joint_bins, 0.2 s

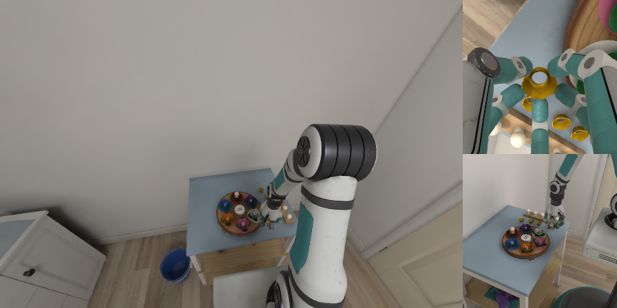R joints 11 21 137 0 22 -4, 406 -69 88, 0 0 -100, 99 -13 0, 34, tips 0 -25 147, 24 -7 146, 14 20 147, -15 20 146, -24 -7 146. Torso joints 676. Base. Camera 26 176 873, 77 -10 -63, -13 -99 0

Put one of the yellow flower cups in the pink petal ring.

107 125 128 126 131 124 31 128 128 128 128 128 128 128 128 128 128 128 128 128 128 128 128 128 128 128
